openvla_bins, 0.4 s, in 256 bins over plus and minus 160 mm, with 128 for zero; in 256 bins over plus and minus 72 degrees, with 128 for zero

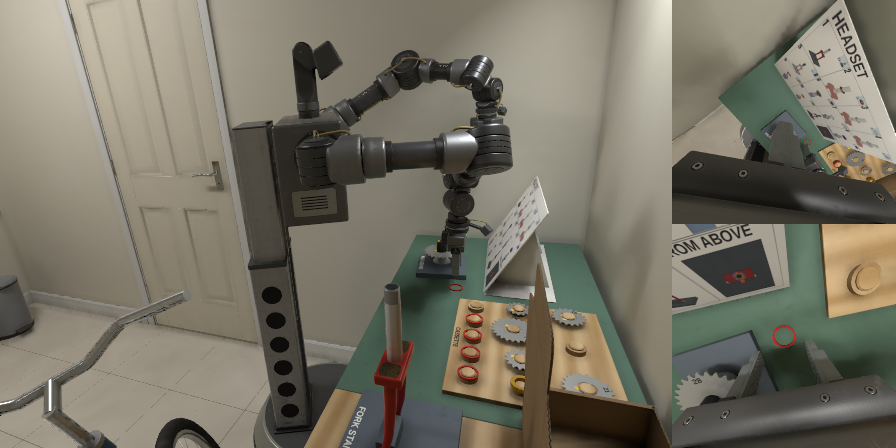R 370 132 1207, 8 94 33, -36 34 -87, 58. L 509 -240 1345, 9 94 33, 34 28 -90, 0. Base. Camera 1390, -8 -94 -33

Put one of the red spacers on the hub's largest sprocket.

129 141 132 128 129 128 135 128 128 128 128 128 128 0 128 128 128
